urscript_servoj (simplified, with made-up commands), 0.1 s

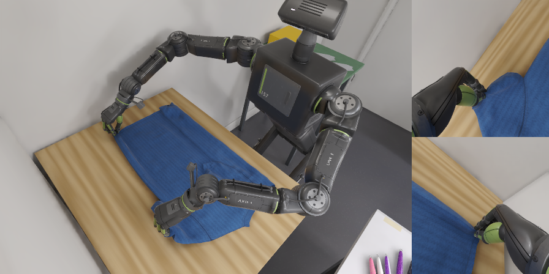R joints 77 61 -95 76 74 -32 20, 605 -410 38, 9 1 -100, 99 8 9, 0, tips 15 38 125, 21 51 126, 2 52 126, -13 47 122, -28 49 109. L joints 66 25 -67 74 48 -56 26, 647 88 69, 9 -3 -100, -92 37 -9, 0, tips 14 -42 124, 22 -50 126, 5 -50 124, -13 -47 122, -27 -49 109. Torso joints 392. Base. Camera 802 416 875, -45 -50 -74, -79 61 6
right: servoj([1.3466, 1.0679, -1.6543, 1.3250, 1.2848, -0.5527, 0.3514])
right: rq_move(255)
right: set_thumb([0.015, 0.038, 0.125])
right: set_index([0.021, 0.051, 0.126])
right: set_middle([0.002, 0.052, 0.126])
right: set_ring([-0.013, 0.047, 0.122])
right: set_little([-0.028, 0.049, 0.109])
left: servoj([1.1485, 0.4388, -1.1670, 1.2993, 0.8349, -0.9794, 0.4581])
left: rq_move(255)
left: set_thumb([0.014, -0.042, 0.124])
left: set_index([0.022, -0.050, 0.126])
left: set_middle([0.005, -0.050, 0.124])
left: set_ring([-0.013, -0.047, 0.122])
left: set_little([-0.027, -0.049, 0.109])
set_torso([0.392])
set_base([0.000, 0.000, 0.0000])

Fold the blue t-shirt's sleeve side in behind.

right: servoj([1.2346, 1.0677, -1.4852, 1.3266, 1.2394, -0.6052, 0.3225])
right: rq_move(254)
right: set_thumb([0.021, 0.083, 0.100])
right: set_index([0.018, 0.025, 0.112])
right: set_middle([0.005, 0.039, 0.119])
right: set_ring([-0.013, 0.046, 0.122])
left: servoj([1.1494, 0.4394, -1.1665, 1.3006, 0.8347, -0.9798, 0.4585])
left: set_thumb([0.021, -0.082, 0.100])
left: set_index([0.018, -0.026, 0.113])
left: set_middle([0.005, -0.040, 0.119])
left: set_little([-0.028, -0.049, 0.109])
set_base([0.000, 0.000, 0.0001])
